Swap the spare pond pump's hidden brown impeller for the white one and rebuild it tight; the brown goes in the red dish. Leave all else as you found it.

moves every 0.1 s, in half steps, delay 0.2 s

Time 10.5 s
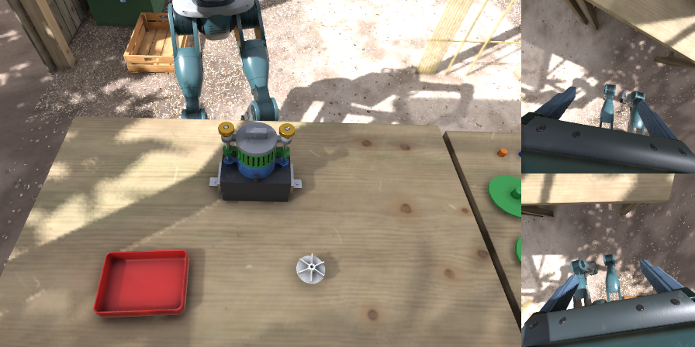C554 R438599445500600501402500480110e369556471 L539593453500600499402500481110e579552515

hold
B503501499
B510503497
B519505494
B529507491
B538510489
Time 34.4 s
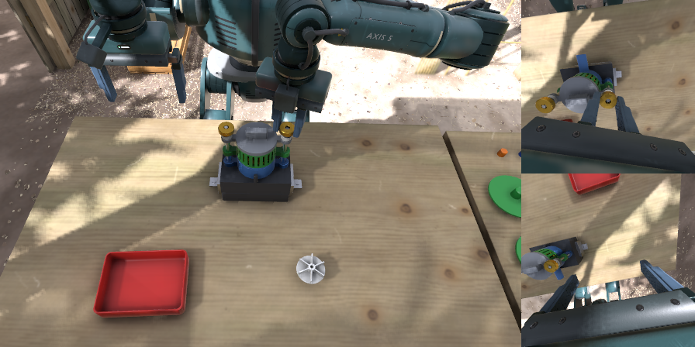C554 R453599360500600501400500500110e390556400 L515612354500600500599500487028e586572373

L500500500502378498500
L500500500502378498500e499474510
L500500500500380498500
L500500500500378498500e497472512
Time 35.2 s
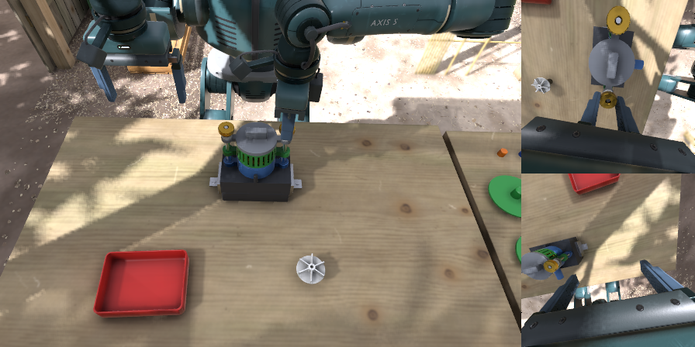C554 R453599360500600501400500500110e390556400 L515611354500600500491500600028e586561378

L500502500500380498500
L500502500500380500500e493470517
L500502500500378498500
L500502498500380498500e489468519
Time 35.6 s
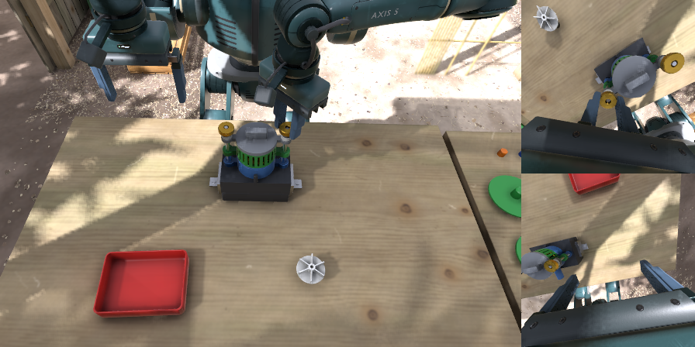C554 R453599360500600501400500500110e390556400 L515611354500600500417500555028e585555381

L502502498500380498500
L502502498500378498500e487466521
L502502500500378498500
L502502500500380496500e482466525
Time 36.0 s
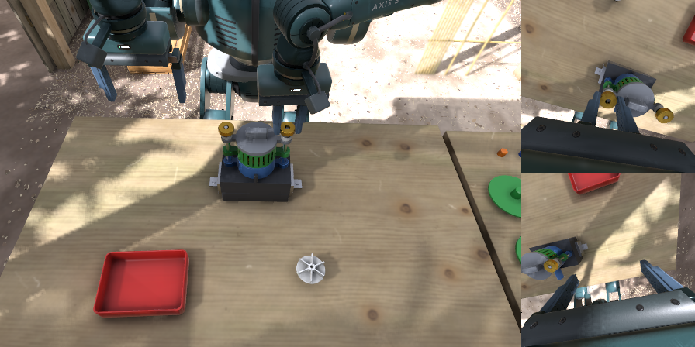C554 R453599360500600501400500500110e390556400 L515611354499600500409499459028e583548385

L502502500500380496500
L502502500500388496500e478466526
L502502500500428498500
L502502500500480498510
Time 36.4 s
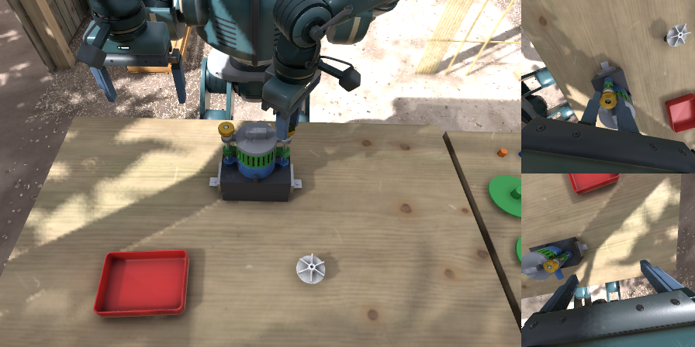C554 R453599360500600501400500500110e390556400 L515611354500600500463499407028e579541390

L502502500502542500508
L500502500502592500500e517526479
L500500498500616502500
L500498500500618502500e518532477
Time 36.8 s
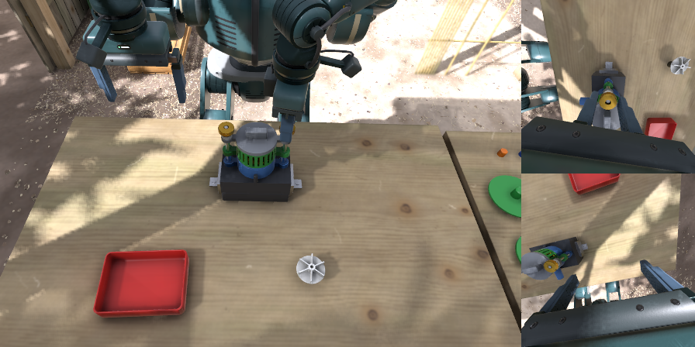C554 R453599360500600501400500500110e390556400 L515611354500600500462500407036e580543389

L500500500500618502500
L498500500500618502500e513532479
L500500500500618500500
L500498500500618500500e509528483
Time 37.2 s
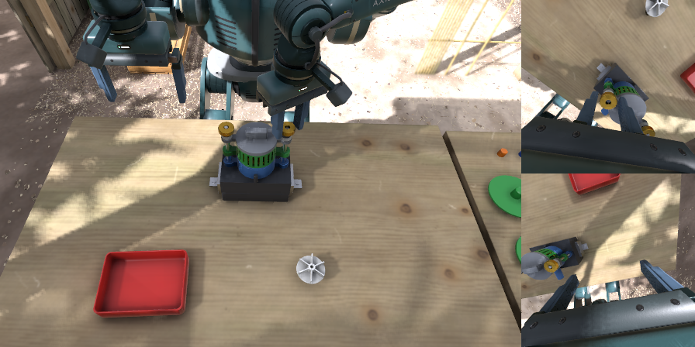C554 R453599360500600501400500500110e390556400 L515611354499600500405500469036e583551384

L500500500500618502500
L500500500500618502500e507528483
L500500500500618502500
L498500500500620500500e503526486
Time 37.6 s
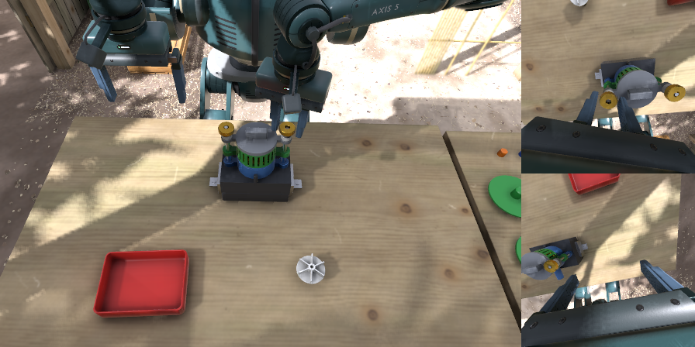C554 R453599360500600501400500500110e390556400 L515611354500600500415500553036e585557380

L500500500500618500500
L500500500500618502500e501524488
L500500500500618502500
L500500500500618500500
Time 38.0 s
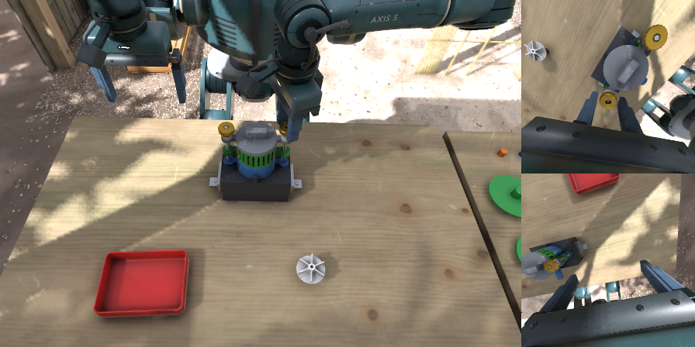C554 R453599360500600501400500500110e390556400 L515611354500600500487500599036e586563377

L500500500500618500500e499524488
L500500500500618502500
L500500500500618502500e499520492
L500500500500610502482
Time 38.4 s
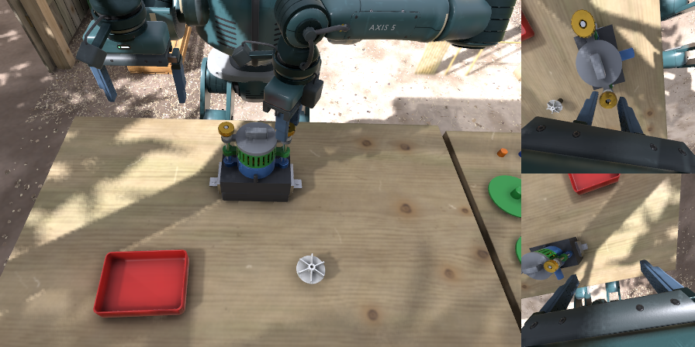C554 R453599360500600501400500500110e390556400 L515611354500600500568500574036e586569374

L498500500500570500500
hold
hold
hold
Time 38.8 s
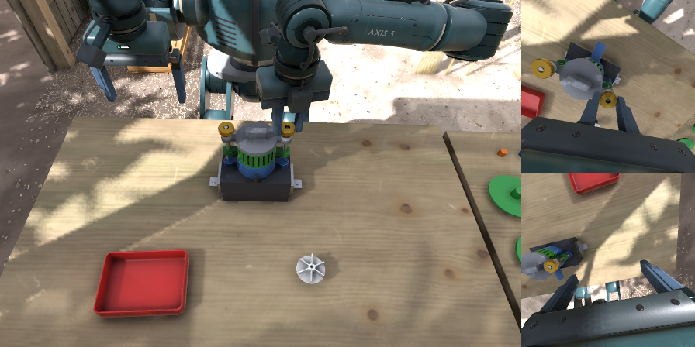C554 R453599360500600501400500500110e390556400 L515611354500600500598500519028e586572373

L500500500500500500500
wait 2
L500500500500452500500
L500500500500402500500e503478510
L500500500500384498500
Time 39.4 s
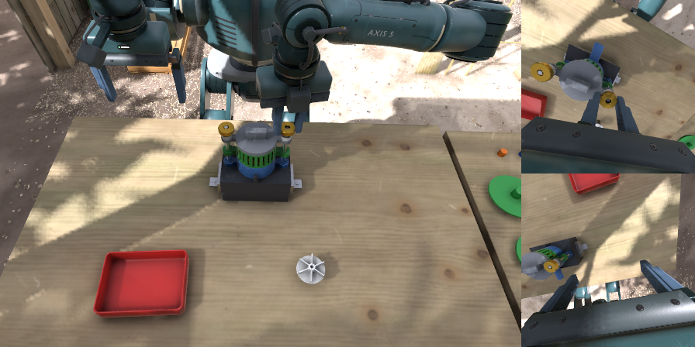C554 R453599360500600501400500500110e390556400 L515611354500600500595500532028e586571373

L500500500500384498500
L500502500500382498500e499472512
L500502500500382498500
L500502500500380498500
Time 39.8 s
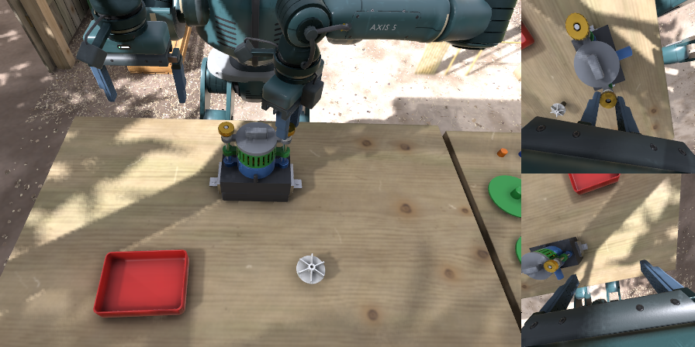C554 R453599360500600501400500500110e390556400 L515611354499600500538500593028e586566376

L500502500502382498500e495472512
L500502500502382498500
L500502500500382498500
L500502498500382498500e495472514
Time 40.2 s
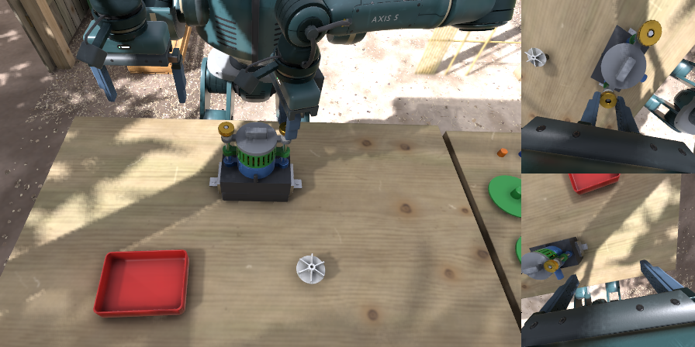C554 R453599360500600501400500500110e390556400 L515611354500600500453500588028e586560378

L500502498500382498500
L500502498500382498500e491468519
L500502498500382498500
L500502498500380498500e487468521
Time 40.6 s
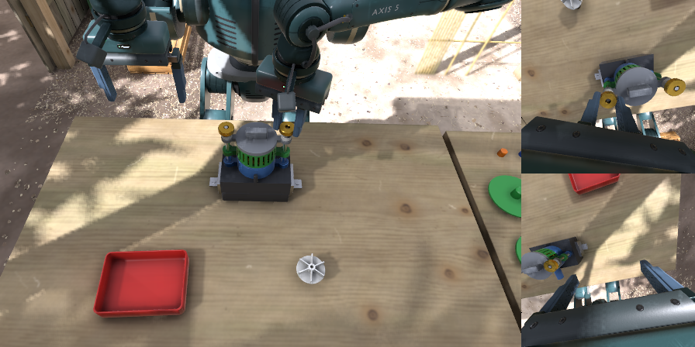C554 R453599360500600501400500500110e390556400 L515611354500600500401500510028e584554382

L502502498500382498500
L502502498500382498500e484466523
L502502498500382496500
L502502498500382496500
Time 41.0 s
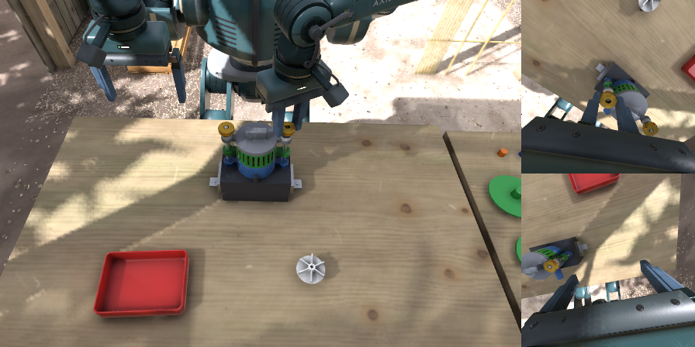C554 R453599360500600501400500500110e390556400 L515611354499600500421499438028e582547387

L502500498502390496500e478466524
L502498498502430498500
L502498500500474498500
hold
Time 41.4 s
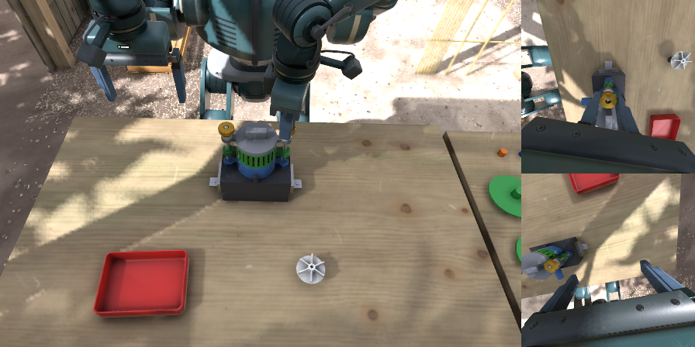C554 R453599360500600501400500500110e390556400 L515611354500600501483501402028e578541391

L502498500
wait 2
R508500499500528500500 L504470498
R516500497500558500460 L508446493
R526498496500584500460e522472500 L523454482
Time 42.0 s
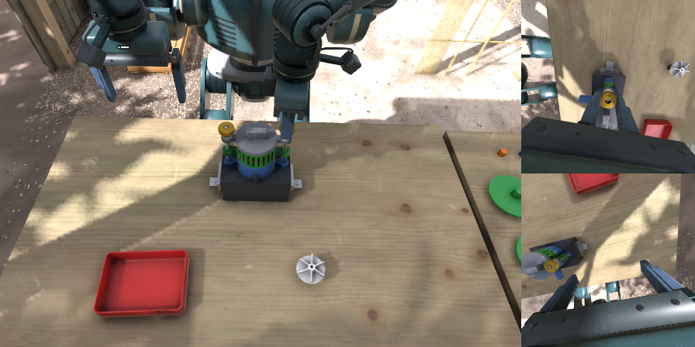C554 R453599360500600501400500502110e391555400 L515610354500600500485500401028e578540391

R530498494500604500460e528464504 L538484471
R532498494500614500460e532462506 L557524458
R532498494500616498460e535462508 L570556447
R532498494498618498462e537462509 L578572440e552556474
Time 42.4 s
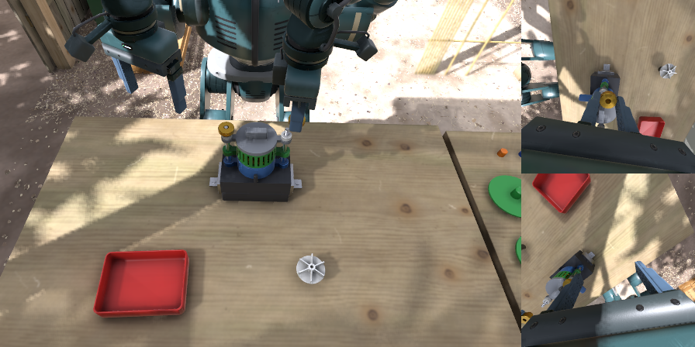C554 R459599359500600501423499564084e397549400 L521603349500600500484500401028e583542392

R532498494498616500500e539462509 L578572440e552560474
R532498494500616500500e543460509 L578574440498500500500e546560477
R530498494500618498500e538470503 L578574440e543566479
R530498494500616498500e532482498 L578574440
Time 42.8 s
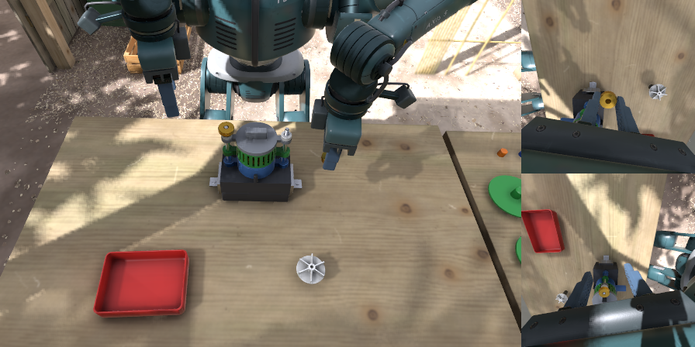C554 R466599358500600500510500600044e405540402 L540621335500600500484500401028e593554387

R532498494500616498500e529490492 L576576440e531568482
R532498494500618500500e531488492 L572582443e525570480
R532500494500618500500e534488494 L565588449e515560483
R530500494500618500500e531490492 L542584467e505544486
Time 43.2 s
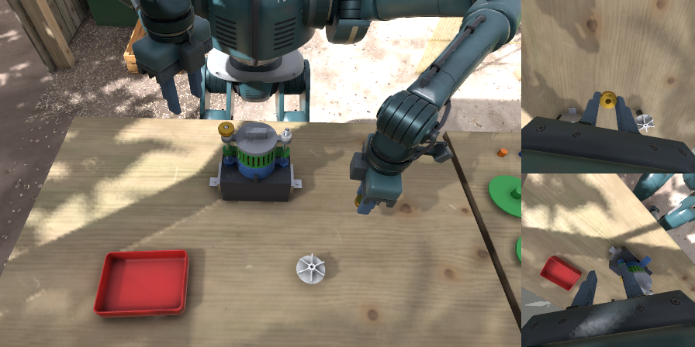C554 R472598357500600500575500566042e412537401 L555635324500600500484500401028e600569382

R530498496500616498500e527494490 L519574485e501536488
R532498496500616498500e530492494 L506552494
R532498494500618500500e532494494 L502530498500500502500
R530498494500616500500e529496492 L498512500
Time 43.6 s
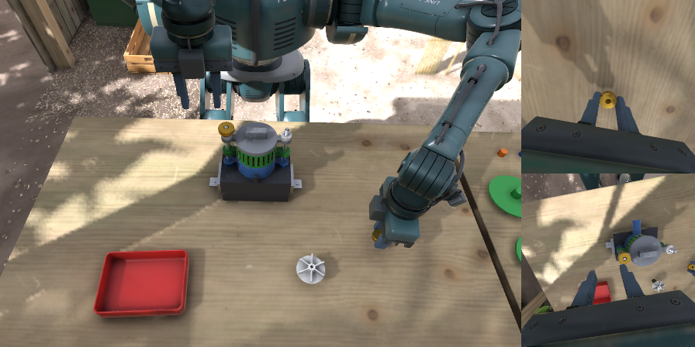C554 R480598355500600500597500475042e419535399 L563653318501600500484500401028e600577379

R530500496500610498500e530494496
R524500494500590498500e522498492
R518500495500566500500e516500495
R510500497500536500500
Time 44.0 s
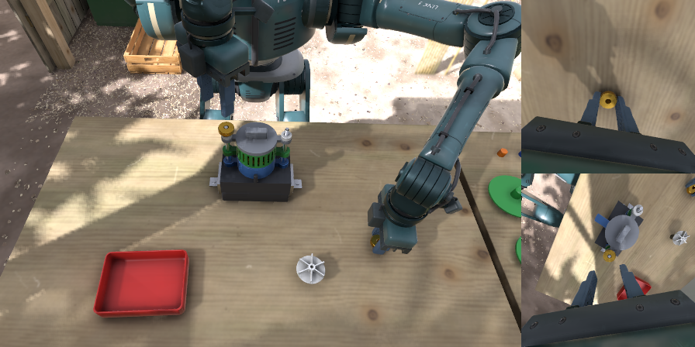C554 R485598355500600500556500417042e425534398 L563654318500600500484500401028e600577379

R502500500500512500500
hold
R500500498
hold
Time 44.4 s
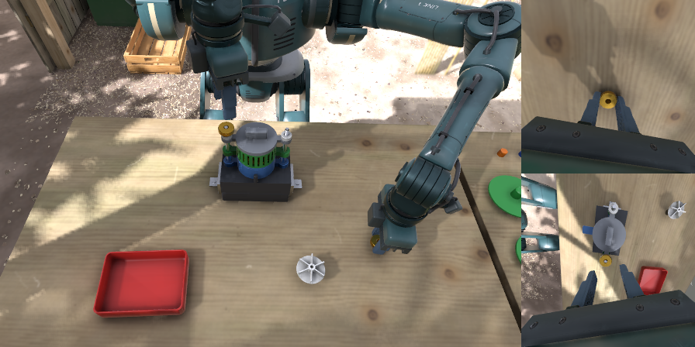C554 R487598354500600500536500407042e426534398 L563654318500600500484500401028e600578379

hold
hold
R500524502500522500500
R498546504500544500500
R498558504500556500500
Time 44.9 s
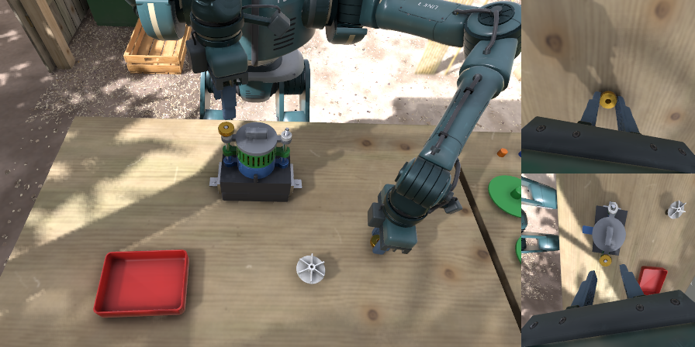C554 R487598354500600500534500406042e427534398 L563654318500600500484500401028e600578379

R500558504500556500500
R500550502500536500500
R500538500500514500476
R500522500
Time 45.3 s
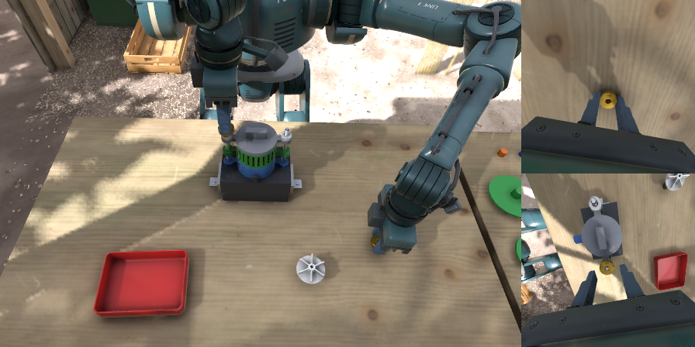C554 R487610355500600500496500400042e430533398 L563654318500600500484500401028e600578379

R500508500
hold
hold
hold
